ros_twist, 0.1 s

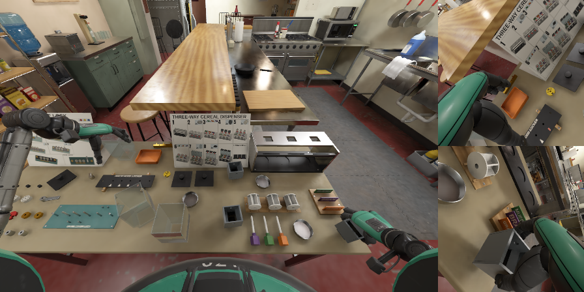R 248 -506 883, 10 -34 -94, 96 26 0, 59, tips 16 10 124, 23 84 125, 7 84 125, -11 42 56, -22 42 51. L 454 386 1092, 1 1 -100, -90 43 0, 96, tips 15 12 123, 21 -106 124, 4 -106 125, -13 -107 122, -28 -104 102. Base. Head 0 45. Camera 84 0 1484, 70 0 -71, 0 -100 0

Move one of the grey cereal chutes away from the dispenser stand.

right_twist: {linear: {x: 0.001, y: 0.001, z: -0.035}, angular: {x: 0.00, y: 0.00, z: 0.00}}
right_gripper: {position: 0.044}
right_thumb: {thumb_x: 0.000, thumb_y: 0.000, thumb_z: 0.000}
right_index: {index_x: 0.000, index_y: 0.000, index_z: 0.000}
right_middle: {middle_x: 0.000, middle_y: 0.000, middle_z: 0.000}
right_ring: {ring_x: 0.000, ring_y: 0.000, ring_z: 0.000}
right_little: {little_x: 0.000, little_y: 0.000, little_z: 0.000}
left_twist: {linear: {x: 0.000, y: 0.000, z: 0.000}, angular: {x: 0.00, y: 0.00, z: 0.00}}
left_gripper: {position: 0.096}
left_thumb: {thumb_x: 0.000, thumb_y: 0.000, thumb_z: 0.000}
left_index: {index_x: 0.000, index_y: 0.000, index_z: 0.000}
left_middle: {middle_x: 0.000, middle_y: 0.000, middle_z: 0.000}
left_ring: {ring_x: 0.000, ring_y: 0.000, ring_z: 0.000}
left_little: {little_x: 0.000, little_y: 0.000, little_z: 0.000}
cmd_vel: {linear: {x: 0.000, y: 0.000}, angular: {z: 0.00}}
head: {pan: 0.00, tilt: 0.00}
